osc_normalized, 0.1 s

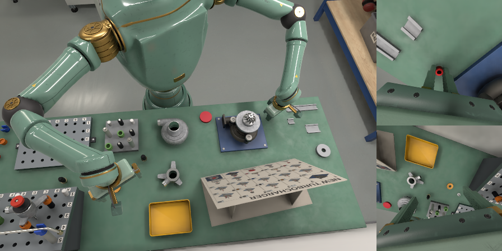R 461 -421 285, 0 0 -100, 0 -100 0, 110. L 498 271 13, -1 0 -100, 1 -100 0, 18. Base. Camera 683 -345 1014, -33 25 -91, 58 81 1

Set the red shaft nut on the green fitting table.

[0.000, 0.000, 0.000, 0.000, 0.000, 0.000, -1.00, 0.002, -0.002, 0.005, 0.000, 0.000, 0.000, 0.48, 0.000, 0.000, 0.000]
